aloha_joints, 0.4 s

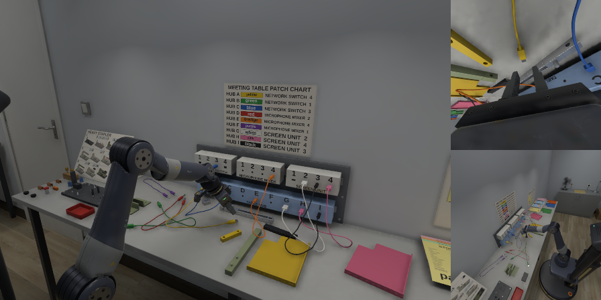R joints 8 34 77 -22 41 42, 633 -141 68, 43 -32 -85, 60 80 1, 30. Torso joints 337. Base. Camera -266 -575 640, 85 43 -29, 45 -89 -1
[0.146, 0.600, 1.350, -0.389, 0.721, 0.734, 0.27, 0.337, 0.000, 0.000, 0.000]

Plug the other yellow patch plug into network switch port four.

[0.122, 0.666, 1.394, -0.514, 0.661, 0.956, 0.27, 0.337, 0.000, 0.000, 0.000]
